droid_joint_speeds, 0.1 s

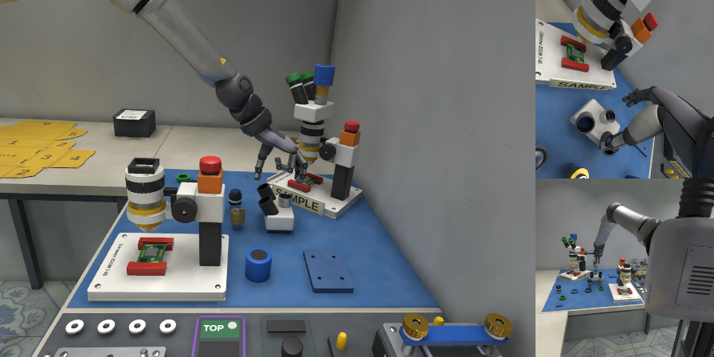R joints 122 42 -33 69 -25 -12 47, 409 -644 113, 0 0 -100, 30 -95 0, 73, tips 12 -4 105, 20 82 105, 5 82 105, -8 34 55. Torso joints 822. Base. Camera -253 -767 413, 89 19 -42, 24 -97 7

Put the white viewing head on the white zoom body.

[-0.08, -0.01, 0.02, -0.04, -0.01, 0.02, -0.01, 0.10, 0.000, 0.000, 0.000, 0.000, 0.000, 0.000, 0.000, 0.000, 0.000, 0.000, 0.000, 0.000, 0.000, 0.000, 0.000, 0.00]
